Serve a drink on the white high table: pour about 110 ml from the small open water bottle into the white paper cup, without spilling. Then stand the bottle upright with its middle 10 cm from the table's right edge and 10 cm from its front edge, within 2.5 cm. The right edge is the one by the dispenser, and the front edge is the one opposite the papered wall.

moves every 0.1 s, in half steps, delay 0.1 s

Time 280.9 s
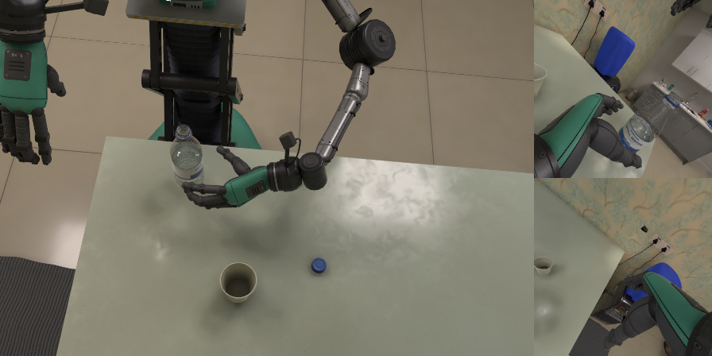C563 R432678362500600500493500400096t515488623i521606624m504606625r487607622l472604602e380665444 L486753383422532554557500582090t515506624i521401626m504400625r488400622l472400605e571735453

L462520526t500488501i500505501m500502500r500505500l500504502
L460518526t500497500i500504500m500505500
L460516526t500500499i500503499m500505500
L463516527t500502499i500501499m500503500
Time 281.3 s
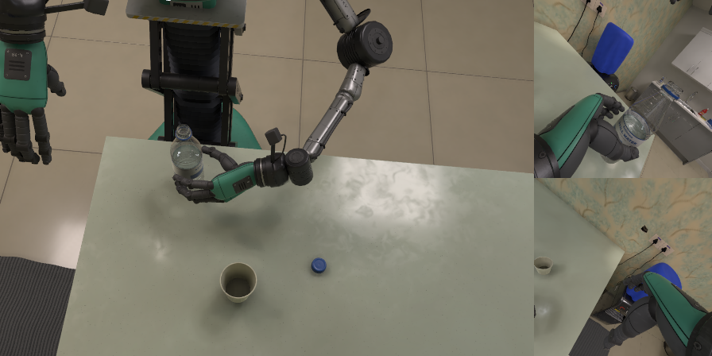C563 R432678362500600500493500400096t515488623i521606624m504606625r487607622l472604602e381665444 L479757388422532554557500582072t515495625i521409626m504407625r488409622l472407607e570737455

L468514524t500493500i500502500m500502500
L475510519t500499500i500501500m500501500
L483506512
L490504508
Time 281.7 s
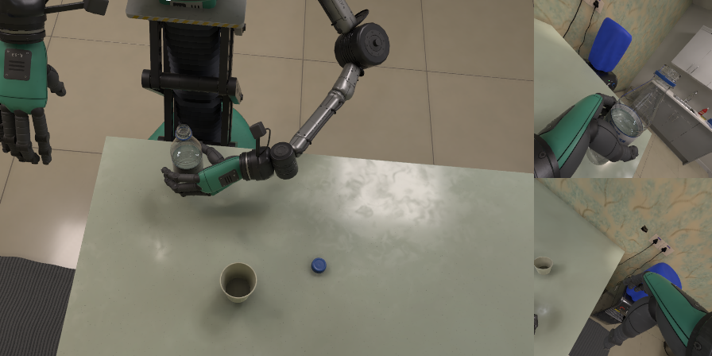C563 R432678362500600500493500400096t515488623i521606624m504606625r487607622l472604602e381665444 L472760393422532554557500582068t515493625i521411625m504410625r488409622l472407608e570739456

L495502504
hold
hold
Lt500496500i500506500m500505500r500505500l501509501
hold
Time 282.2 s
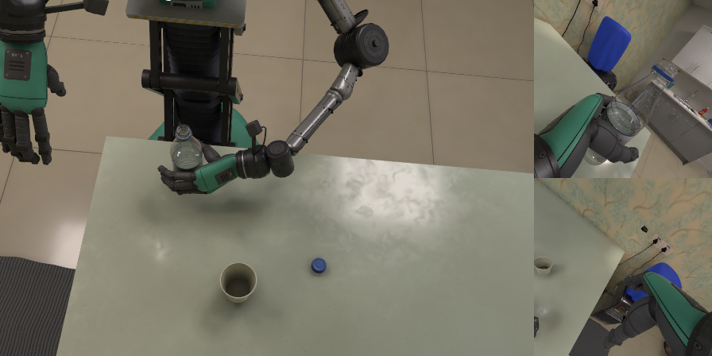C563 R432678362500600500493500400096t515488623i521606624m504606625r487607622l472604602e381665444 L470760394422532554557500582071t515496625i521410625m504410625r488409622l472407608e569740456

Lt500496500i500505500m500505500r500505500l500508501
Lt500496500i500505500m500505500r500505500l500506500
Lt500496500i500505500m500505500r500505500l500506500
Lt500496500i500505500m500505500r500505500l500501500
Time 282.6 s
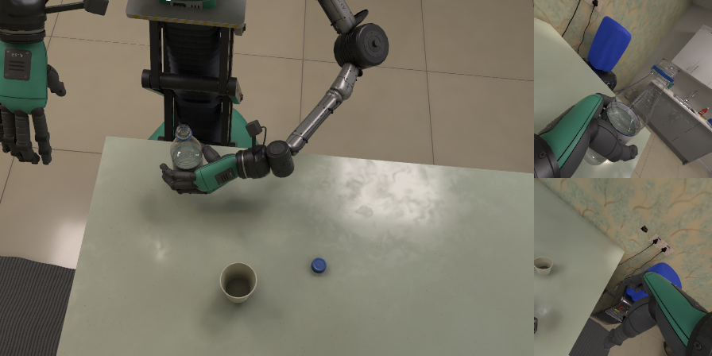C563 R432678362500600500493500400096t515488623i521606624m504606625r487607622l472604602e380665444 L470760394422532554557500582060t515492625i521417625m504417625r488416622l473418609e569740456

Lt500501500i500505500m500505500r500505500l500499500
Li500505500m500505500r500505500
Li500505500m500505500r500505500
Li500505500m500505500r500505500
